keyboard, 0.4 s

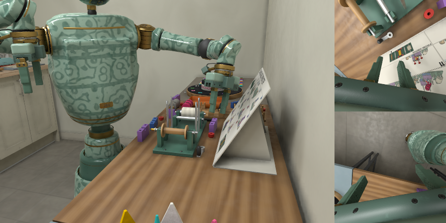R -402 143 752, 0 100 0, -21 0 98, 110. L 167 265 845, -17 96 -20, 89 24 39, 34. Base. Camera 424, -1 30 95, 100 3 0

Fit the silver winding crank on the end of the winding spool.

L> a24 f31 w1 i11 q26 j1
